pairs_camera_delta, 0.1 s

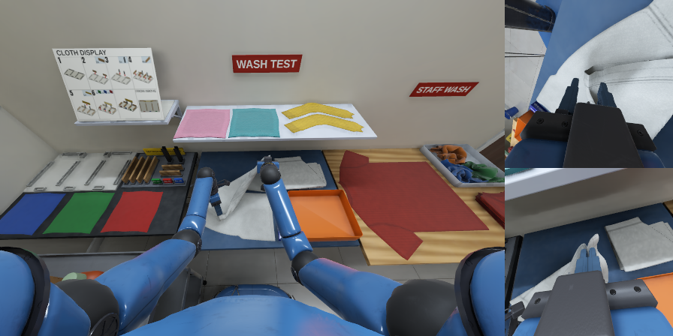R 69 -29 846, 1 -26 97, 100 1 -1, 4. L -179 223 888, 15 85 50, -41 -41 82, 38. Base. Head 0 50. Camera 1688, 0 -64 -77

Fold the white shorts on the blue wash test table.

R: position x=+0 y=+0 z=+0 rotation rx=+0.1 ry=+0.0 rz=+0.0 grip=-1 | L: position x=+5 y=+24 z=+15 rotation rx=-2.0 ry=+0.5 rz=-1.7 | base forward=+0 left=+0 turn_left=+0.0
